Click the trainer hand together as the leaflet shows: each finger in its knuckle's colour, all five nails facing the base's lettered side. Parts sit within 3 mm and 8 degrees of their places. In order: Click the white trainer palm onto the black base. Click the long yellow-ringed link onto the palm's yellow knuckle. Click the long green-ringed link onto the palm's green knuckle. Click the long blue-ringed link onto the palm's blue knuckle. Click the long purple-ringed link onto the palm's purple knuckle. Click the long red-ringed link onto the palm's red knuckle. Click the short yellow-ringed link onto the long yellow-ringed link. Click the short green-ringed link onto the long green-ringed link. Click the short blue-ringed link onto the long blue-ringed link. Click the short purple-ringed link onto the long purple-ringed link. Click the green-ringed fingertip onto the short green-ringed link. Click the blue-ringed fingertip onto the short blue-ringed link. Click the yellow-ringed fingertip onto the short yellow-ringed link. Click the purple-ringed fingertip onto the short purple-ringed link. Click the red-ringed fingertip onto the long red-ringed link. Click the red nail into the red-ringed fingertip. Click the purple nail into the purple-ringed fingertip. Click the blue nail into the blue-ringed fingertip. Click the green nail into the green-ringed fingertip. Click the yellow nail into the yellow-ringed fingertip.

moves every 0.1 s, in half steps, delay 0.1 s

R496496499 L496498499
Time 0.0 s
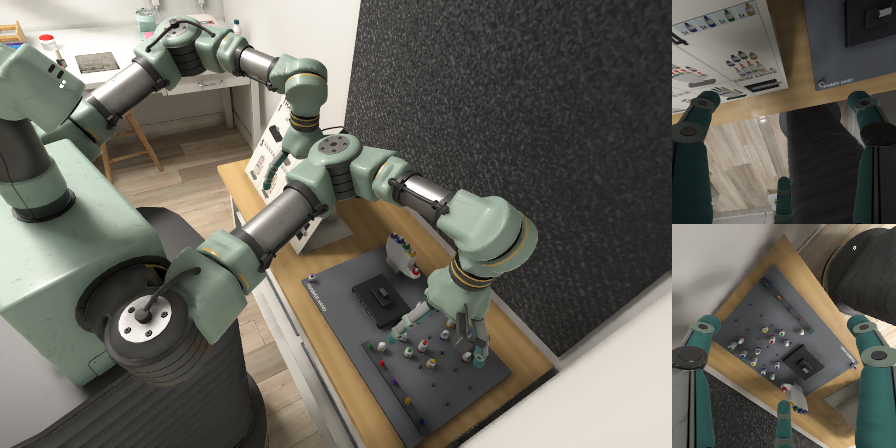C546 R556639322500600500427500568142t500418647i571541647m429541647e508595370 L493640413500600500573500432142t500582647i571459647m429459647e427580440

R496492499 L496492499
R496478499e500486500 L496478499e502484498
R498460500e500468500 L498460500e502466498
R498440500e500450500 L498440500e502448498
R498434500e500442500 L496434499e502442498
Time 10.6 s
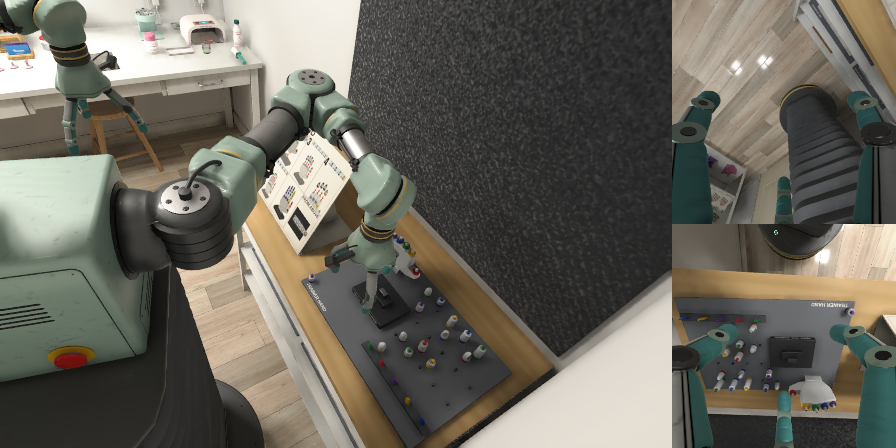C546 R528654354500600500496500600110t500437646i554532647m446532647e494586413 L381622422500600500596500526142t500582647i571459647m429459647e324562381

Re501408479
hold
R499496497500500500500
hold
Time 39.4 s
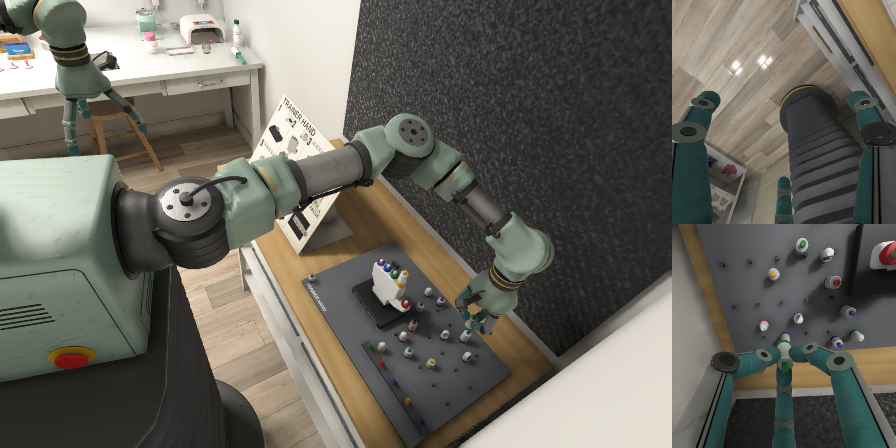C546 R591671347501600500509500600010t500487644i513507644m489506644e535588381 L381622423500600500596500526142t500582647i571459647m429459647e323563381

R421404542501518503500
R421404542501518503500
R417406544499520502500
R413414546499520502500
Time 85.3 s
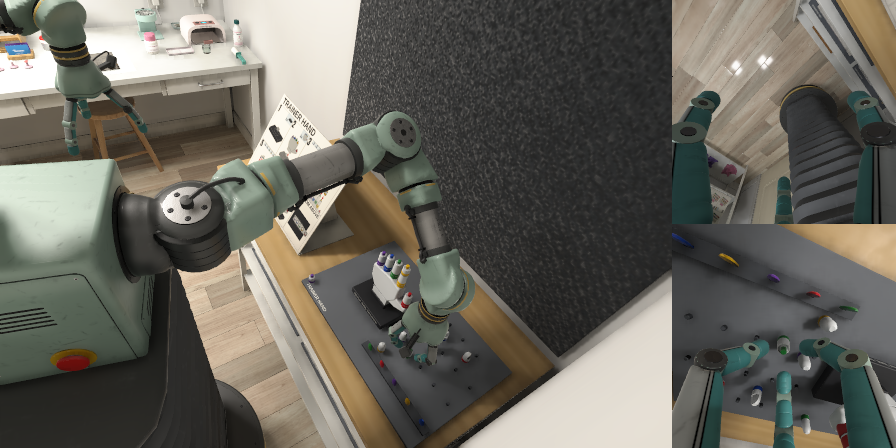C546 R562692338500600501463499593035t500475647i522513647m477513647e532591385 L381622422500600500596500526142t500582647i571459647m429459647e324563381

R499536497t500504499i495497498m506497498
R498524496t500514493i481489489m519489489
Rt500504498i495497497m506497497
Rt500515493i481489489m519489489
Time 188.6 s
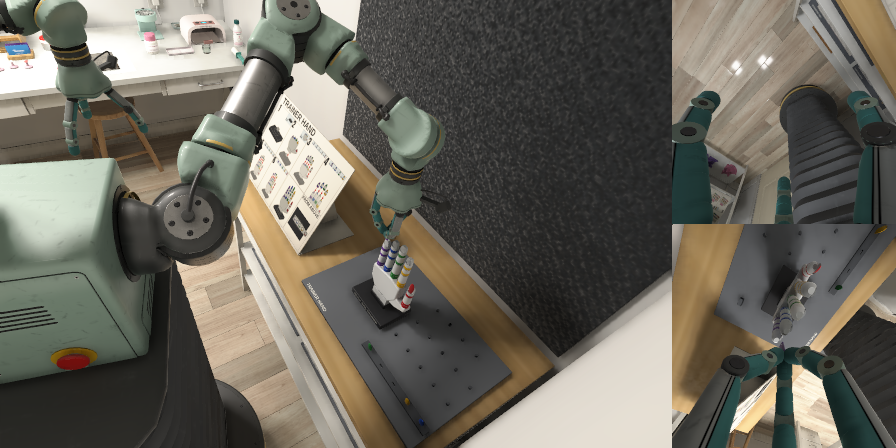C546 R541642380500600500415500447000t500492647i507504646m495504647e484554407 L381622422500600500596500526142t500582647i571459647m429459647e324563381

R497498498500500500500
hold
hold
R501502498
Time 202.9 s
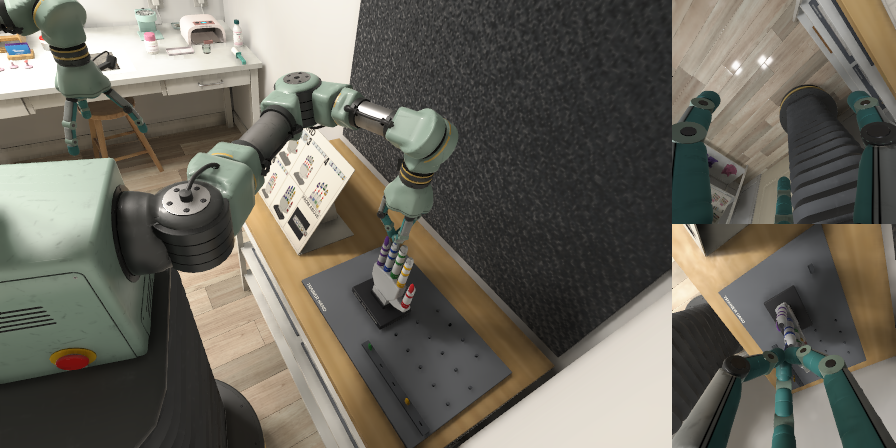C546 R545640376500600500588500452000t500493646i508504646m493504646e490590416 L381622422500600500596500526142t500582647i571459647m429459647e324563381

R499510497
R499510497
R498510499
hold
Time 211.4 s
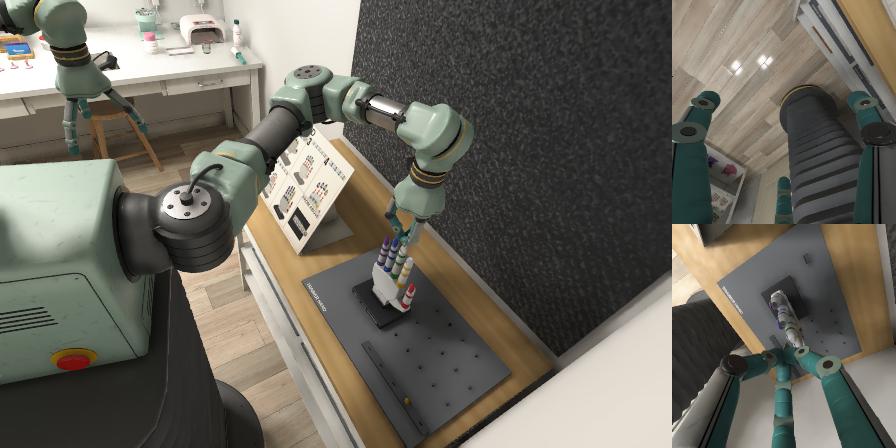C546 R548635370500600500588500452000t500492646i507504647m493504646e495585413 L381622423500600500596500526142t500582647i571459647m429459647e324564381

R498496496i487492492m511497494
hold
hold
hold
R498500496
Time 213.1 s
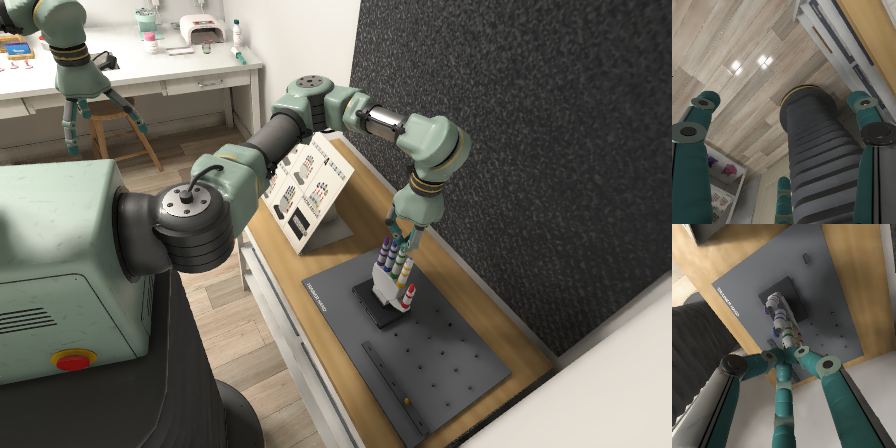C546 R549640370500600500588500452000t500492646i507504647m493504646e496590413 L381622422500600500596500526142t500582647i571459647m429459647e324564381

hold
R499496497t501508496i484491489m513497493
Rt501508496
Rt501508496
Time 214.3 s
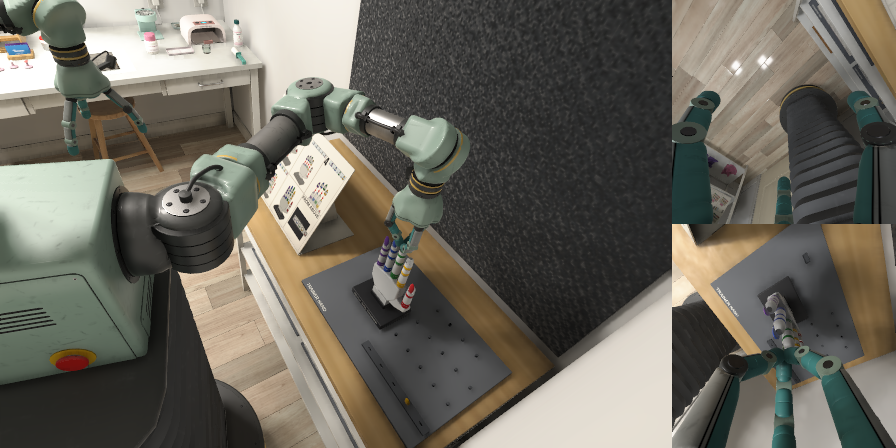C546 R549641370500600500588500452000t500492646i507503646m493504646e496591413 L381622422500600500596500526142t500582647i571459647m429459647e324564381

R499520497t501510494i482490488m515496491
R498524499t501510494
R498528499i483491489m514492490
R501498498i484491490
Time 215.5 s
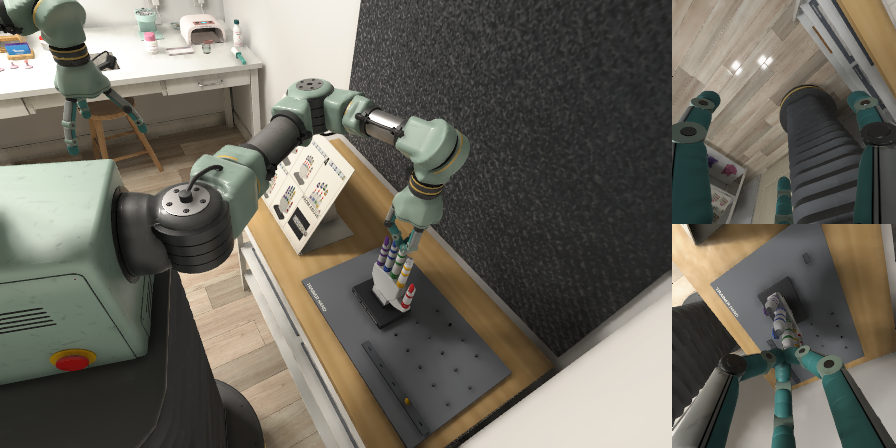C546 R549641370500600500588500452000t500492645i507503646m493503645e496592413 L381622422500600500596500526142t500582647i571459647m429459647e324564381

R499496497t500498500i502501500m498501500
Rt500497500i503502500m497502500
R498490496t500493500i507504500m494503500
R498468496t500491501i509506500m493505501
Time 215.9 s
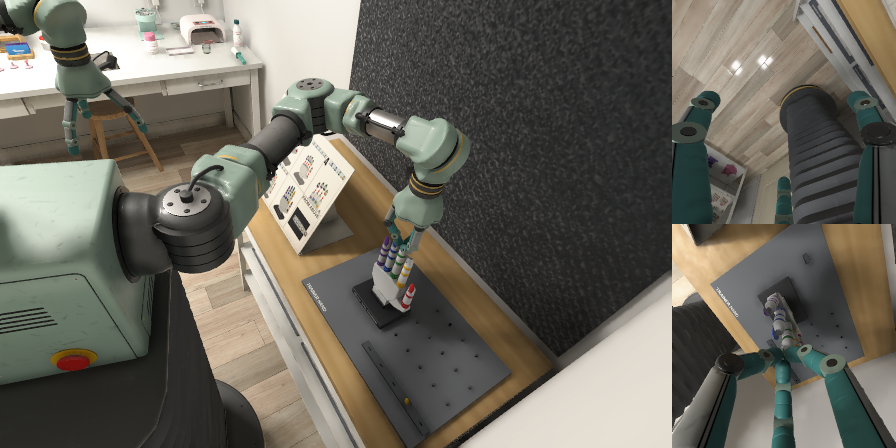C546 R549641370500600500588500452005t500489645i510505646m491504645e496592413 L381622422500600500596500526142t500582647i571459647m429459647e324564381

R498450489i507505500m494504501
R503472459m496503501
R507516426
R511560405
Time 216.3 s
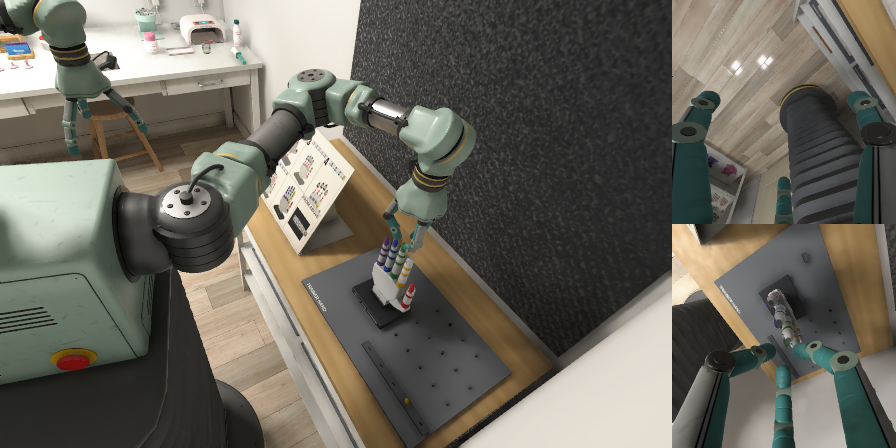C546 R549636367500600500588500452022t500481646i517510646m484509646e497587412 L381622422500600500596500526142t500582647i571459647m429459647e324564381

R512580401t500499500m499501500
R511586402e563554465 Le503502502
R510588404e561554461
R508588406e563552455
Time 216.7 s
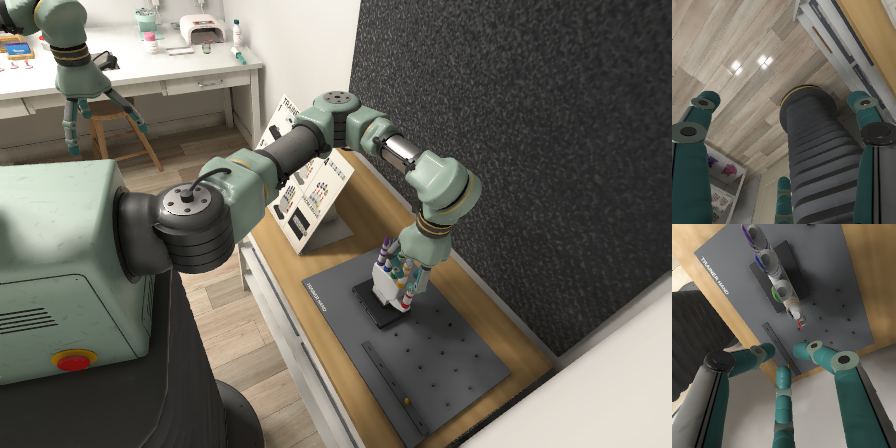C546 R552649351500600500588500452024t500480646i517510646m483510646e508594407 L381622422500600500596500526142t500582647i571459647m429459647e324564381

R508588406
R508588406
R508588406
R510588404
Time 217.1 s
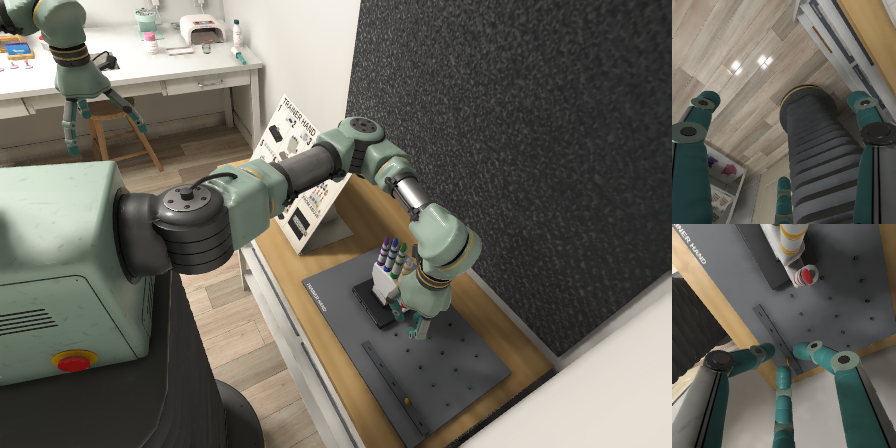C546 R553665336500600500588500452024t500480646i517510646m483510646e520602398 L381622422500600500596500526142t500582647i571459647m429459647e324564381

R508588406
R510588407
R508586410
R508574424
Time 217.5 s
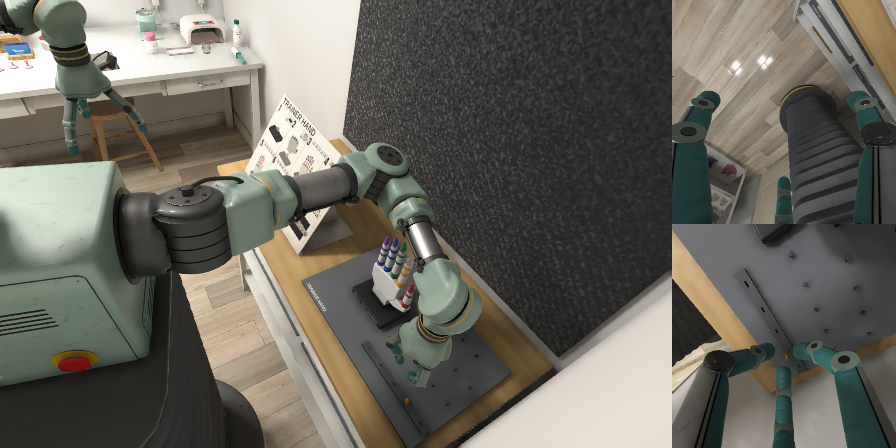C546 R555680320500600500588501452024t500480646i517510646m483510646e531608385 L381622422500600500596500526142t500582647i571459647m429459647e324564381

R505560441
R504536464
hold
hold
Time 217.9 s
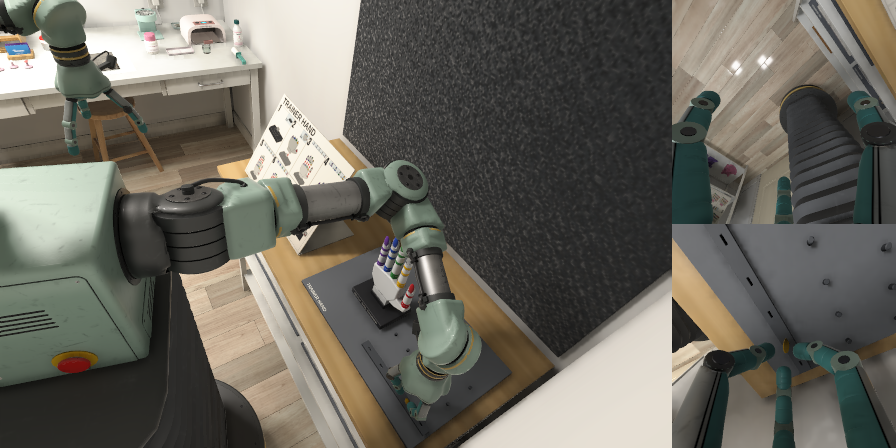C546 R556690311500600500588500452024t500480646i517510646m483510646e538609374 L381622422500600500596500526142t500582647i571459647m429459647e324564381

R498498499
hold
hold
R498508496t500504500i496498500m504498500
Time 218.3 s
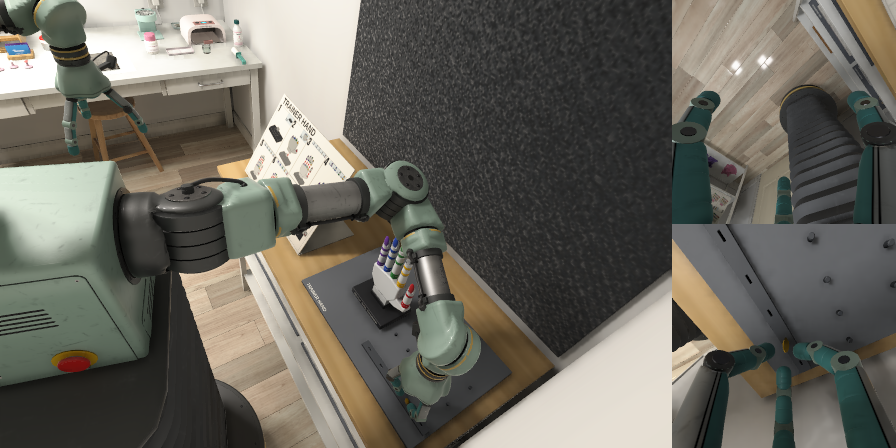C546 R556690311500600500588500452024t500480646i517510646m483510646e538609374 L381622422500600500596500526142t500582647i571459647m429459647e324564381

R497518498
R497524498t500504500i496498500
R498524499t500504500i496497500m504498500e503494495
Rt500504500i496497500m504498500e502494497
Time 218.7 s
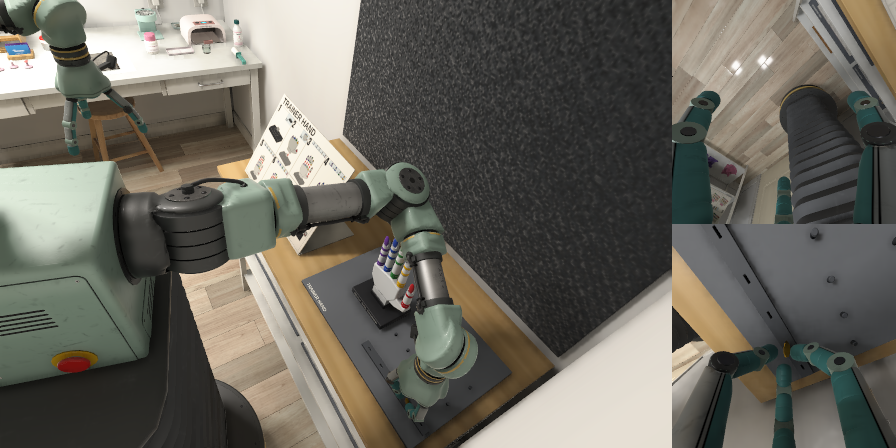C546 R556694311500600500588500452016t500484646i514508646m486508646e539610373 L381622422500600500596500526142t500582647i571459647m429459647e324564381

Rt500504500i496497500m504498500
R498500496t500504500i496498500m504498500
Rt500504500i496498500m504498500
Rt500504500i496498500m504498500
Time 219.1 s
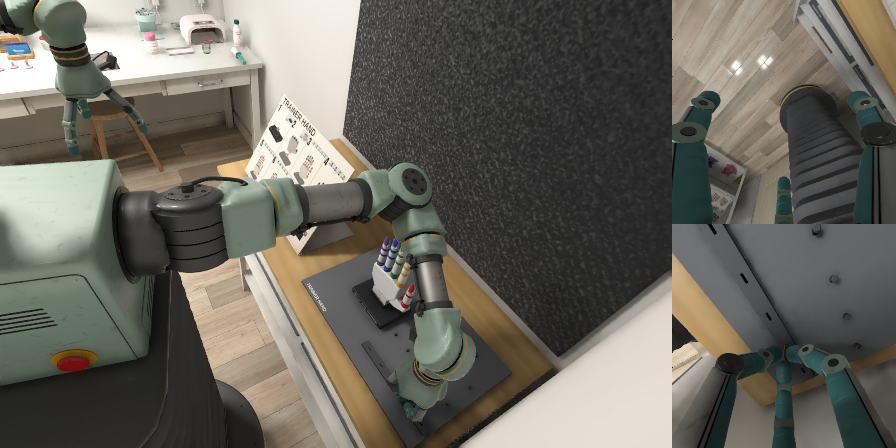C546 R556695310500600500588500452006t500489646i509505647m491506646e539609372 L381622422500600500596500526142t500582647i571459647m429459647e324564381

Rt500504500i496497500m504497500
Ri500500499m500499500
R498498499t500504498i493496496m506496496
Rt500508494i487493491m512493491
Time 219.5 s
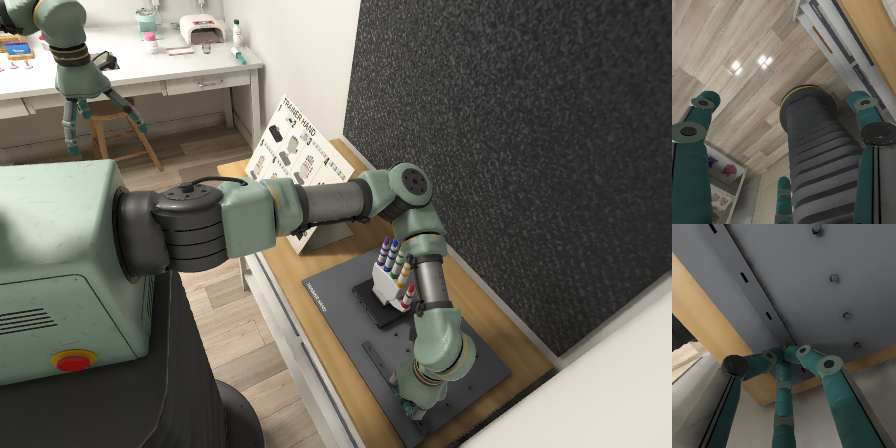C546 R556695310500600500588500452002t500492647i509505647m492505647e539609372 L381622422500600500596500526142t500582647i571459647m429459647e324564381

Rt500512492i482490488m517491488
Rm516492490
Rt500511494i484491489
Rm515493491
hold
R498482499
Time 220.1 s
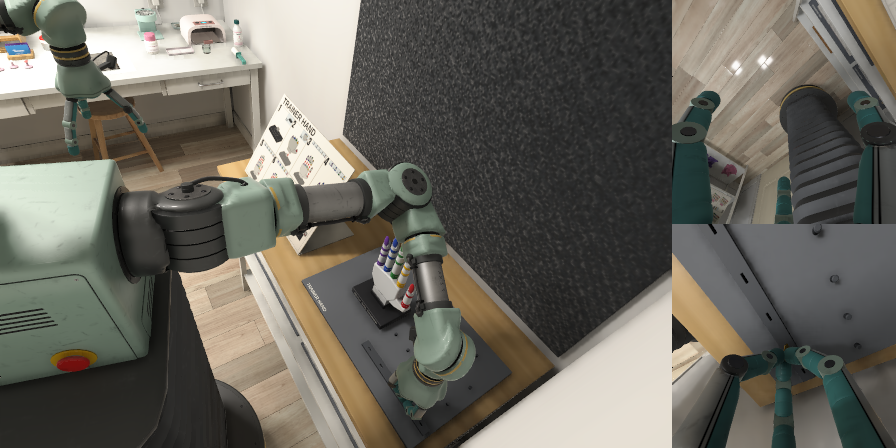C546 R556695310500600500588500452000t500493645i507504646m494503646e539609372 L381622422500600500596500526142t500582647i571459647m429459647e324564381

R499454502
R496420517
R496398540
R492386564
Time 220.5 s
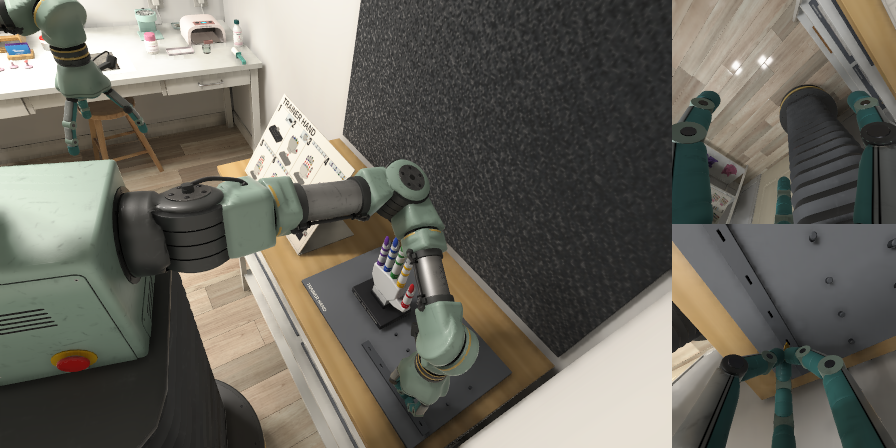C546 R556690311500600500588500452000t500493645i507504646m494503646e538608374 L381622422500600500596500526142t500582647i571459647m429459647e324564381

R492382576500500500500
R490382582
R490382582
R492382583
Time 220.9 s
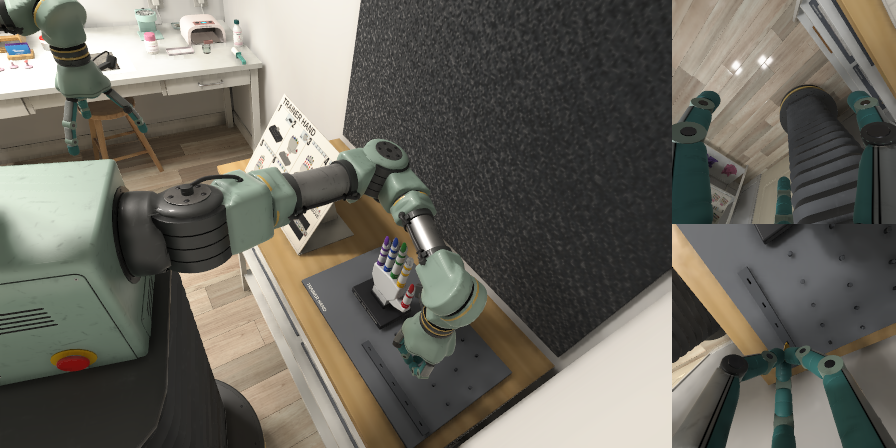C546 R555671323500600499588499452000t500493645i507504646m494503646e529606387 L381622423500600500596500526142t500582647i571459647m429459647e324564381

R493382581
R492384583
R490388586
R489402598
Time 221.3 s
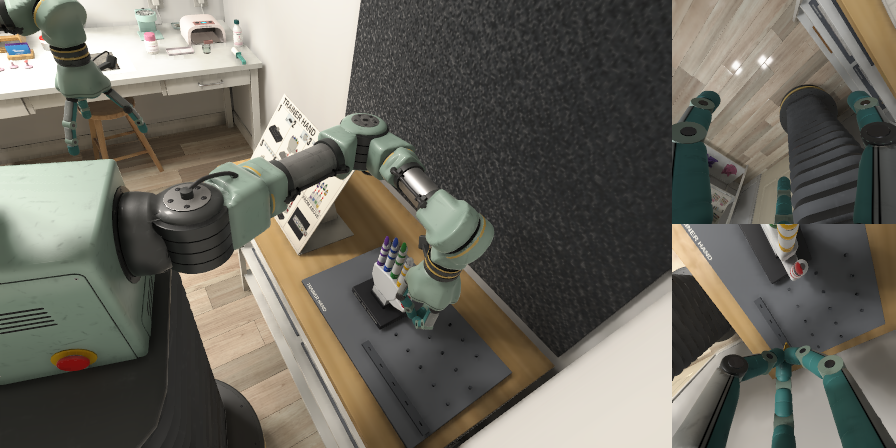C546 R554651337500600499588499452000t500493645i507504646m494503646e520598398 L381622422500600500596500526142t500582647i571459647m429459647e324564381

R488424611m516494490
R488454611
R489482598e426500545
R492500568e447510530
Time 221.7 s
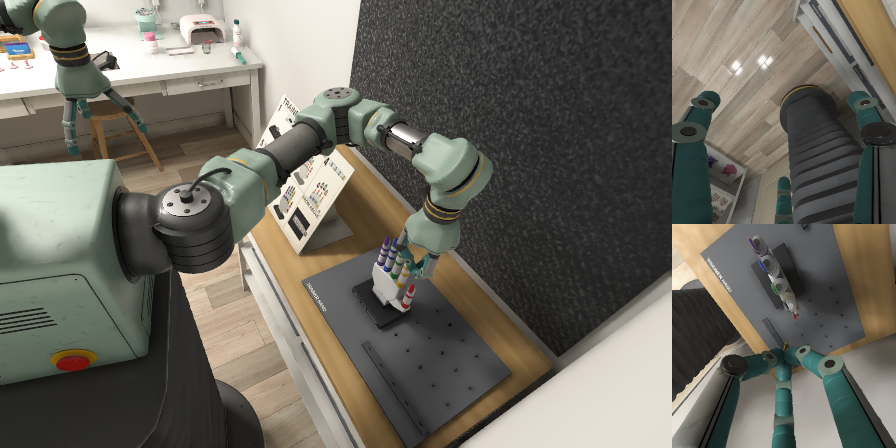C546 R552638355500600499588499452000t500493645i507504646m494503646e508591407 L381622422500600500596500526142t500582647i571459647m429459647e324564381

R495504537
hold
hold
hold
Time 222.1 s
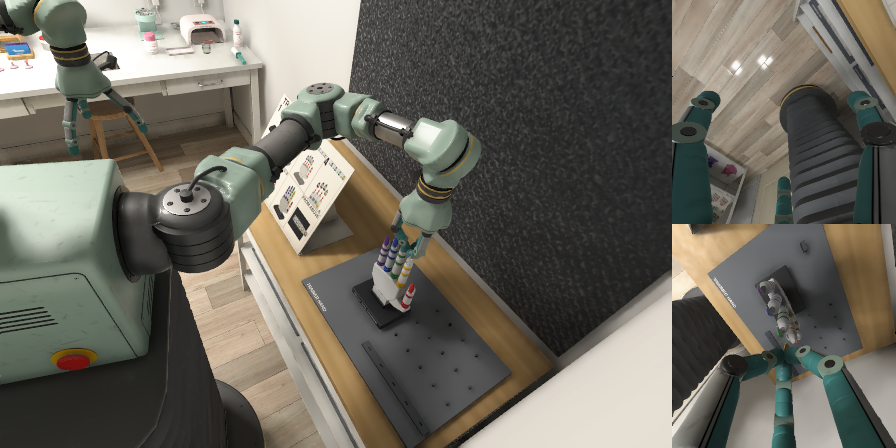C546 R551638364500600499588500452000t500493645i507504646m494503646e501592411 L381622422500600500596500526142t500582647i571459647m429459647e324564381

hold
hold
R499500497
R499502497
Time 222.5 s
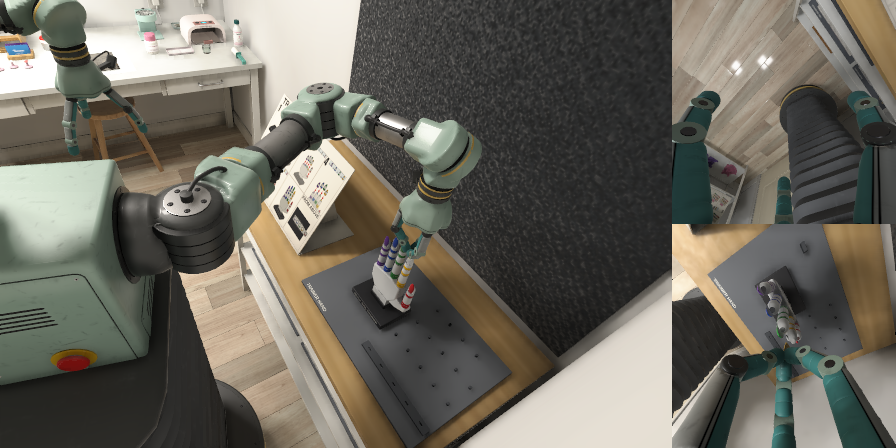C546 R551638364500600500588500452000t500493645i507504646m494503646e501592411 L381622422500600500596500526142t500582647i571459647m429459647e324564381

R500506496
R501508498
R503510499
R503510499
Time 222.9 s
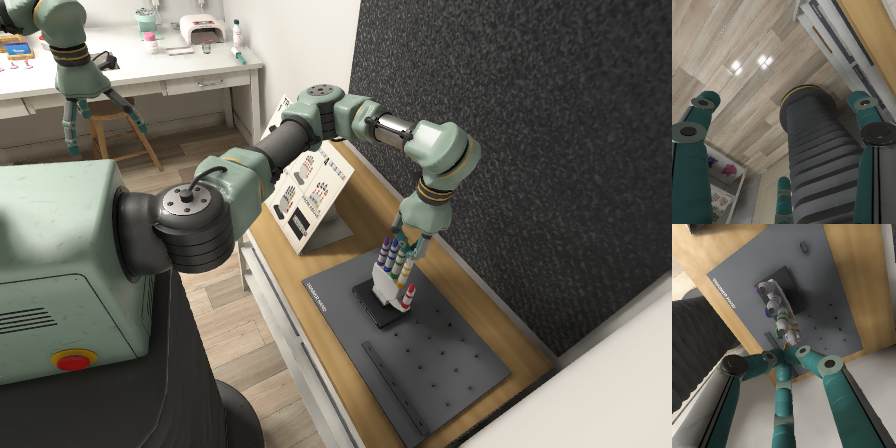C546 R551639364500600500588500452000t500493645i507504646m494503646e501593411 L381622422500600500596500526142t500582647i571459647m429459647e324564381

R504510500
R504508500
R503508499
R501510498
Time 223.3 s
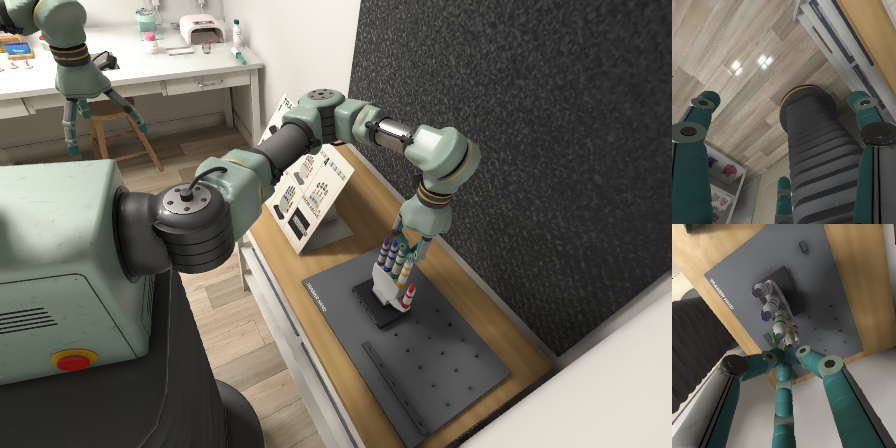C546 R552642365500600499588500452000t500493645i507504646m494503646e502595410 L381622422500600500596500526142t500582647i571459647m429459647e324564381

R499512497
R499512497
R499508497i484490489m516495490
hold
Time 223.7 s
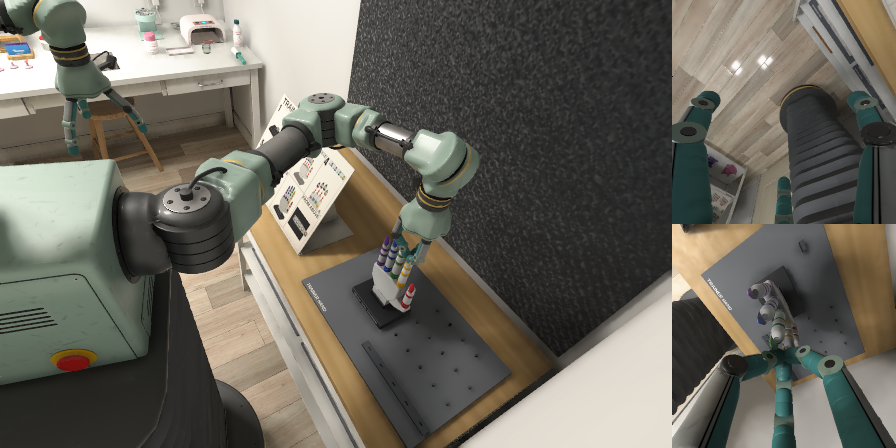C546 R552644365500600500588500452000t500493645i507504646m494504646e502597410 L381622422500600500596500526142t500582647i571459647m429459647e324564381

R499496497
hold
hold
R498498499
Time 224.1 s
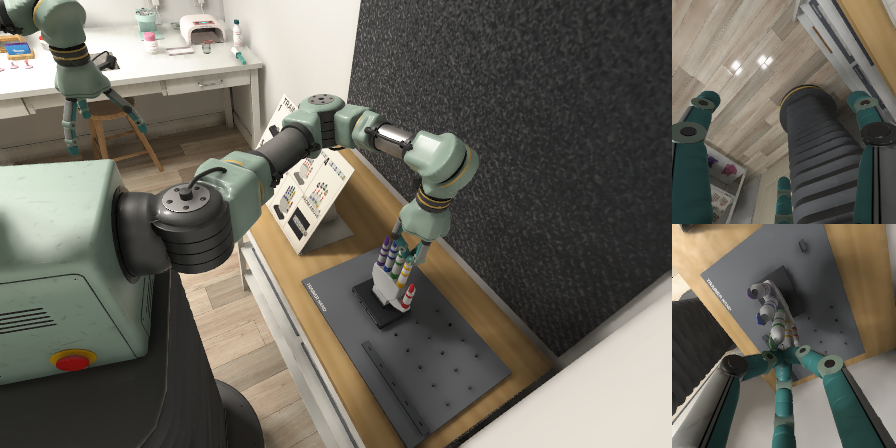C546 R552644365500600500588500452000t500493645i507504646m494504645e502598410 L381622422500600500596500526142t500582647i571459647m429459647e324564381

hold
hold
hold
R499502497
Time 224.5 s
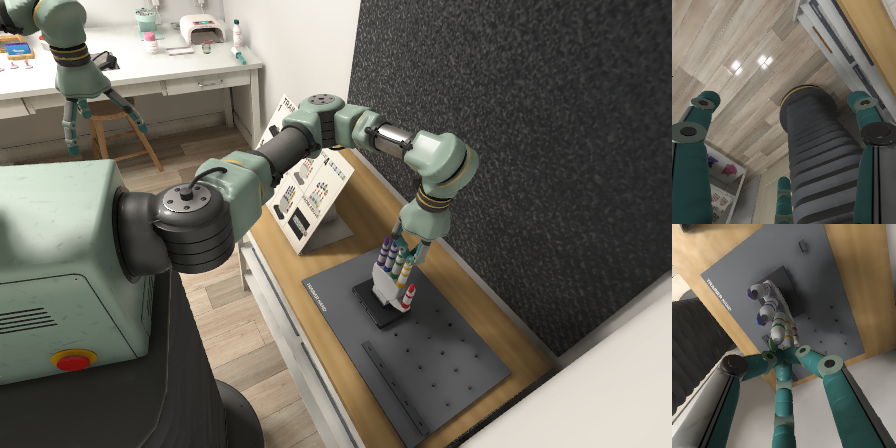C546 R552644365500600500588500452000t500493645i507504646m494504645e502598410 L381622422500600500596500526142t500582647i571459647m429459647e324564381

R499506497
R498512496
R498516496
R499520497500500500500
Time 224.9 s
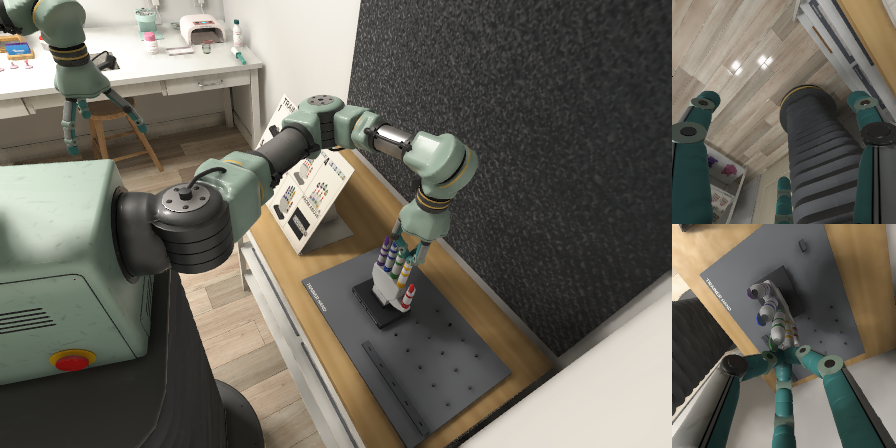C546 R552644365500600500588500452000t500493645i507504646m494504645e502598410 L381622422500600500596500526142t500582647i571459647m429459647e324564381

R499522497
R498526499i484491490m514492490
R501498498
hold
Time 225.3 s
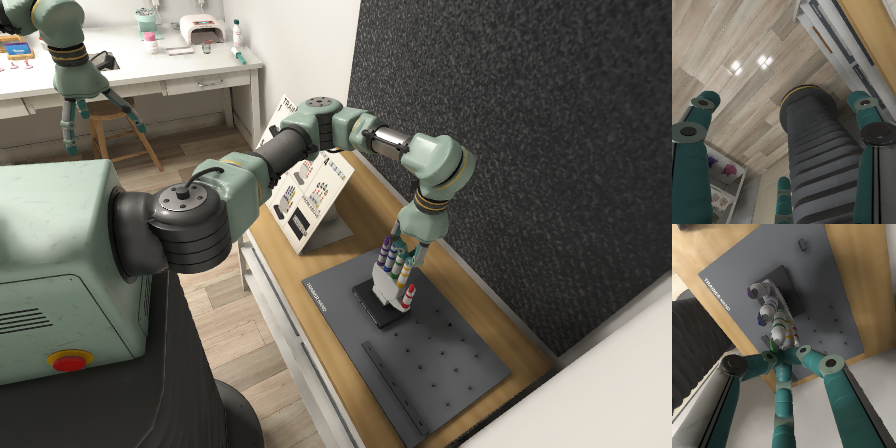C546 R552645365501600500588499452000t500493645i507504645m494503645e502599410 L380622422500600500596500526142t500582647i571459647m429459647e324564381

hold
hold
hold
hold
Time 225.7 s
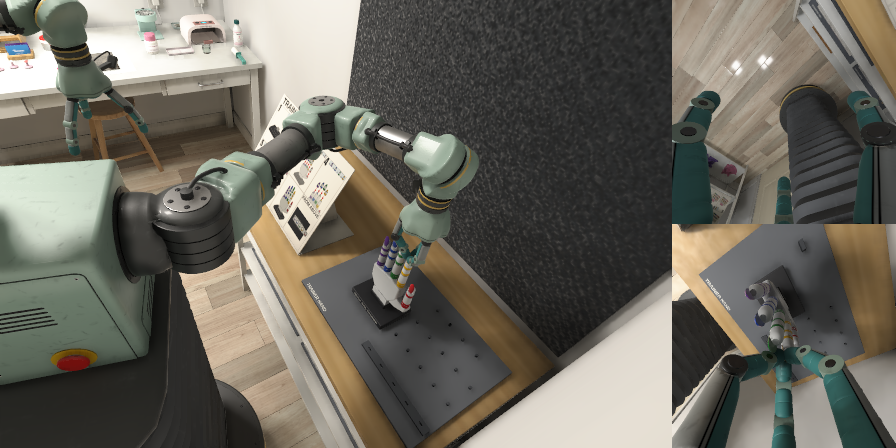C546 R553645365500600499588500452000t500493645i507504646m494503645e502598410 L381622422500600500596500526142t500582647i571459647m429459647e324564381

hold
R498500499t500507497i489494494m510495495
Rt500502499i497499499m502499499
R498498499t500499500i501500500m499500500
Rt500498500i502501500m498501500
R499496497t500496500i503502500m497502500
R498492496t500494500i505503500m495503500
